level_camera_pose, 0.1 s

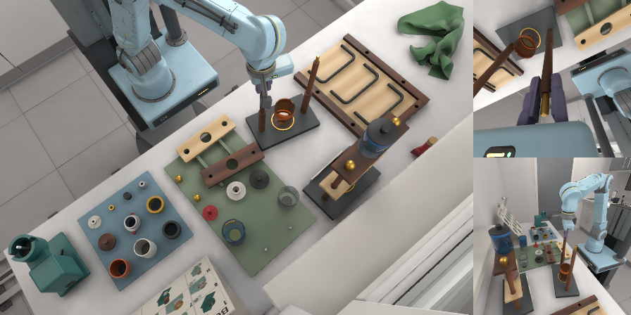R 22 775 483, 0 100 0, -95 0 -32, 15. Base. Camera 1055, -5 93 35, 100 5 0
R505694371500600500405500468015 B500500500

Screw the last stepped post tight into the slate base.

R505694371500600500400500495000
